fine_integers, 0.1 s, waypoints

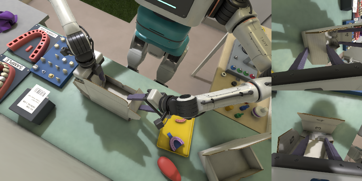R 490 -115 891, 1 12 -99, -100 -3 -1, 59. L 481 84 904, 1 -63 -77, 2 -77 63, 68. Camera 705 143 1541, -39 -13 -91, -49 87 9
48969,-11501,89057,-21839,21240,1245,5865,48143,8409,90407,24557,237,55,6786

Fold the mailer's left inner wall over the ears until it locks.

48838,-11577,87946,-21896,21242,1234,5895,48419,8344,90807,23420,311,160,6685
